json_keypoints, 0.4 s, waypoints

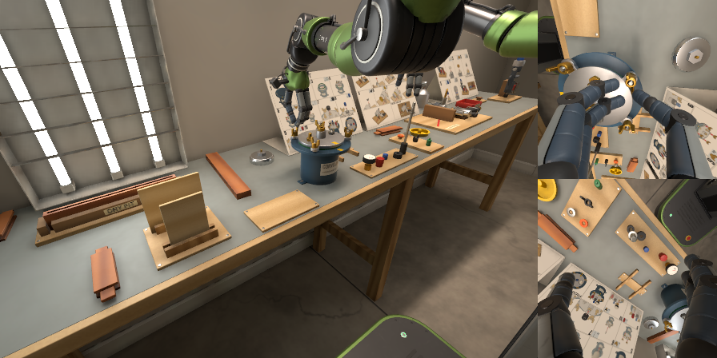R 463 -334 242, 0 0 -100, -74 67 0, 126, tips 0 -80 142, 12 79 144, -12 79 144. L 558 46 186, -7 0 -100, 100 -4 -7, 12, tips 0 15 144, 12 -19 147, -12 -10 145. Base. Camera -44 535 428, 73 -46 -50, -55 -83 -4
{"right": {"points": [462.6, -334.3, 362.1, 516.8, -383.2, 242.1, 408.2, -285.5, 242.2], "thumb": [0.0, -79.7, 142.4], "index": [11.5, 79.1, 143.6], "middle": [-11.5, 79.4, 143.8]}, "left": {"points": [566.6, 45.6, 305.8, 574.6, 45.2, 185.0, 542.3, 46.4, 187.2], "thumb": [0.0, 15.3, 144.0], "index": [11.5, -18.7, 147.2], "middle": [-11.5, -9.7, 144.8]}, "base": [0.0, 0.0, 0.000]}

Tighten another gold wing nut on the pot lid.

{"right": {"points": [462.5, -335.2, 362.0, 516.8, -383.8, 241.9, 408.2, -286.1, 242.2], "thumb": [0.0, -81.2, 141.9], "index": [11.5, 79.0, 143.7], "middle": [-11.5, 79.7, 142.9]}, "left": {"points": [523.6, 4.7, 313.6, 532.6, 10.0, 192.6, 499.8, -9.3, 195.3], "thumb": [0.0, 18.2, 144.8], "index": [11.5, -17.7, 147.2], "middle": [-11.5, -16.7, 146.4]}, "base": [-0.2, 0.0, -0.001]}
